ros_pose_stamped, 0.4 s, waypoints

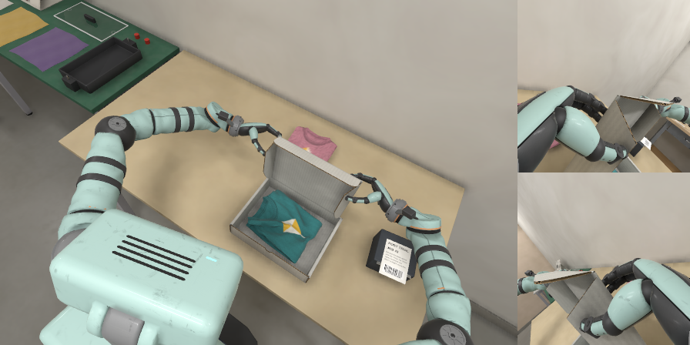R 608 -119 1044, -44 88 -18, 89 45 2, 47, tips 12 9 105, 18 69 105, 3 69 105. L 599 127 1044, -39 -90 -19, -92 40 -2, 47, tips 13 -10 105, 18 -70 106, 3 -68 105. Base. Camera 104 -119 1745, 48 27 -84, 56 -82 5
right_pose: {position: {x: 0.6084, y: -0.1187, z: 1.0435}, orientation: {x: -0.397, y: -0.658, z: -0.342, w: 0.541}}
right_gripper: {position: 0.0469}
right_thumb: {thumb_x: 0.0125, thumb_y: 0.0093, thumb_z: 0.1046}
right_index: {index_x: 0.0177, index_y: 0.0685, index_z: 0.1053}
right_middle: {middle_x: 0.0030, middle_y: 0.0691, middle_z: 0.1052}
left_pose: {position: {x: 0.5989, y: 0.1268, z: 1.0437}, orientation: {x: 0.418, y: -0.647, z: 0.357, w: 0.528}}
left_gripper: {position: 0.0466}
left_thumb: {thumb_x: 0.0126, thumb_y: -0.0097, thumb_z: 0.1052}
left_index: {index_x: 0.0180, index_y: -0.0695, index_z: 0.1059}
left_middle: {middle_x: 0.0030, middle_y: -0.0684, middle_z: 0.1051}
base: {forward: 0.0000, left: 0.0000, turn_left: 0.000}

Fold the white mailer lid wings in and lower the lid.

right_pose: {position: {x: 0.6063, y: -0.1236, z: 1.0425}, orientation: {x: -0.400, y: -0.656, z: -0.344, w: 0.539}}
right_gripper: {position: 0.0245}
right_thumb: {thumb_x: 0.0126, thumb_y: 0.0188, thumb_z: 0.1036}
right_index: {index_x: 0.0177, index_y: 0.0630, index_z: 0.1054}
right_middle: {middle_x: 0.0031, middle_y: 0.0660, middle_z: 0.1053}
left_pose: {position: {x: 0.5990, y: 0.1222, z: 1.0426}, orientation: {x: 0.415, y: -0.649, z: 0.355, w: 0.530}}
left_gripper: {position: 0.0357}
left_thumb: {thumb_x: 0.0126, thumb_y: -0.0179, thumb_z: 0.1038}
left_index: {index_x: 0.0179, index_y: -0.0645, index_z: 0.1051}
left_middle: {middle_x: 0.0030, middle_y: -0.0644, middle_z: 0.1051}
